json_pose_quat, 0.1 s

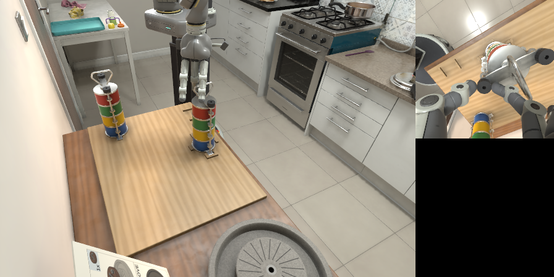R 462 501 258, 0 0 -100, 86 51 0, 25, tips 0 -26 175, 30 123 158, 0 22 177, -30 123 158. Base. Camera 1110 1020 701, -62 -45 -64, -59 80 1
{"arm": {"position": [0.462, 0.501, 0.258], "rotation": [0.000, 0.493, 0.870, 0.003], "gripper": 0.025, "thumb": [0.000, -0.026, 0.175], "index": [0.030, 0.123, 0.158], "middle": [0.000, 0.022, 0.177], "ring": [-0.030, 0.123, 0.158]}, "base": [0.000, 0.000, 0.000]}

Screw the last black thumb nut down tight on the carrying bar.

{"arm": {"position": [0.463, 0.501, 0.258], "rotation": [0.001, 0.648, 0.761, 0.002], "gripper": 0.018, "thumb": [0.000, -0.021, 0.174], "index": [0.030, 0.121, 0.160], "middle": [0.000, 0.016, 0.175], "ring": [-0.030, 0.122, 0.160]}}
